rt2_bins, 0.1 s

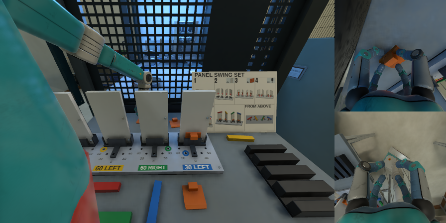R 345 -331 217, 0 0 -100, -98 21 0, 36, tips 0 -24 123, 25 0 123, 0 25 123, -25 0 123. L 390 565 18, -22 -15 -96, 60 -80 -1, 40, tips 0 26 123, 27 0 123, 0 -27 123, -26 0 123. Base. Head 49 31. Camera 135 68 380, 56 64 -52, 75 -66 0

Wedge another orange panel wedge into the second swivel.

0 128 128 128 128 128 128 181 128 128 128 128 128 128 128 128 128 128 128 128 128 128 128 128 128 128 179 128 126 128 126 128 128 128 130 129 130 128 128 128 128 128 128 128
